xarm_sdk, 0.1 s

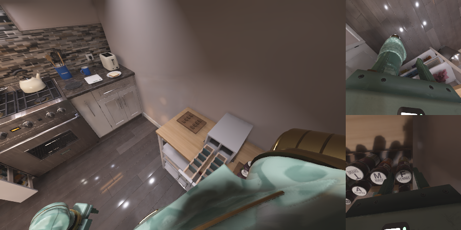R -162 -638 978, -1 3 -100, -92 -39 0, 51. L 271 235 1017, 0 -1 -100, 82 -57 1, 71. Base. Head -31 45. Camera 82 -43 1660, 61 -37 -70, -52 -85 0
right.set_servo_cartesian([-161.8, -638.1, 977.7, -179.9, 1.7, -66.9])
right.set_gripper_position(396)
left.set_servo_cartesian([271.2, 234.9, 1017.4, 179.6, 0.1, 55.2])
left.set_gripper_position(548)
base.move(0.0, 0.0, 0.0)
head.move(-31.4, 44.8)

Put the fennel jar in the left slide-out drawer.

right.set_servo_cartesian([-161.7, -638.1, 973.4, -180.0, 1.5, -67.0])
left.set_servo_cartesian([271.2, 235.3, 1017.3, 179.6, 0.1, 55.2])
base.move(0.0, -0.1, 0.0)
head.move(-31.3, 44.8)
